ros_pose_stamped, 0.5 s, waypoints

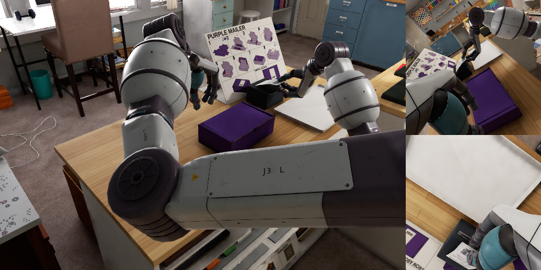R 742 -365 112, 96 0 -26, -26 0 -96, 0, tips 21 49 152, 29 64 153, 6 65 153. L 728 75 195, 1 0 -100, -9 100 0, 30, tips 21 -32 153, 30 -83 155, 6 -83 154. Base. Camera 105 647 652, 61 -56 -57, -68 -74 0
right_pose: {position: {x: 0.7425, y: -0.3648, z: 0.1125}, orientation: {x: -0.562, y: 0.562, z: -0.427, w: 0.431}}
right_gripper: {position: 0.0000}
right_thumb: {thumb_x: 0.0215, thumb_y: 0.0493, thumb_z: 0.1517}
right_index: {index_x: 0.0289, index_y: 0.0644, index_z: 0.1529}
right_middle: {middle_x: 0.0056, middle_y: 0.0652, middle_z: 0.1531}
left_pose: {position: {x: 0.7279, y: 0.0745, z: 0.1953}, orientation: {x: -0.043, y: 0.999, z: 0.000, w: 0.003}}
left_gripper: {position: 0.0303}
left_thumb: {thumb_x: 0.0215, thumb_y: -0.0324, thumb_z: 0.1534}
left_index: {index_x: 0.0298, index_y: -0.0833, index_z: 0.1547}
left_middle: {middle_x: 0.0060, middle_y: -0.0829, middle_z: 0.1545}
base: {forward: 0.0000, left: 0.0000, turn_left: 0.000}

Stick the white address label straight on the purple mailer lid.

right_pose: {position: {x: 0.7568, y: -0.3623, z: 0.1836}, orientation: {x: -0.562, y: 0.562, z: -0.427, w: 0.432}}
right_gripper: {position: 0.0001}
right_thumb: {thumb_x: 0.0237, thumb_y: 0.0686, thumb_z: 0.1437}
right_index: {index_x: 0.0288, index_y: 0.0525, index_z: 0.1478}
right_middle: {middle_x: 0.0060, middle_y: 0.0602, middle_z: 0.1508}
left_pose: {position: {x: 0.7279, y: 0.0746, z: 0.1955}, orientation: {x: -0.043, y: 0.999, z: 0.000, w: 0.003}}
left_gripper: {position: 0.0302}
left_thumb: {thumb_x: 0.0216, thumb_y: -0.0323, thumb_z: 0.1534}
left_index: {index_x: 0.0297, index_y: -0.0827, index_z: 0.1548}
left_middle: {middle_x: 0.0060, middle_y: -0.0831, middle_z: 0.1545}
base: {forward: -0.0001, left: 0.0001, turn_left: 0.000}
